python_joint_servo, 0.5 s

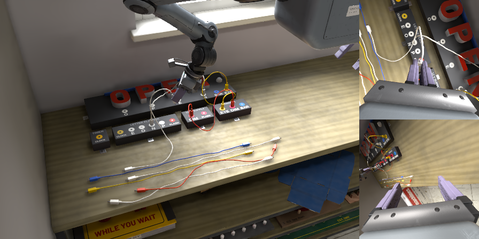R joints -53 50 34 132 -73 -5 -70, 210 -319 240, 13 51 -85, -18 -83 -53, 94. L joints 72 39 -123 108 -73 -47 48, 358 318 127, 23 41 -88, 87 -50 0, 11. Torso joints 627. Base. Camera -694 687 897, 74 -27 -62, -34 -94 0
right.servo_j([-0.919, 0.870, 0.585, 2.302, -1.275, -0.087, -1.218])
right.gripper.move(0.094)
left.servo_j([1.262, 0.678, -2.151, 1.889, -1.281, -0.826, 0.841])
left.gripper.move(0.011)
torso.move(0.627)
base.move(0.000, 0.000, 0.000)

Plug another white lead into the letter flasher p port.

right.servo_j([-0.917, 0.870, 0.581, 2.302, -1.273, -0.089, -1.217])
left.servo_j([1.060, 0.477, -2.244, 1.482, -1.233, -1.005, 0.873])
left.gripper.move(0.000)
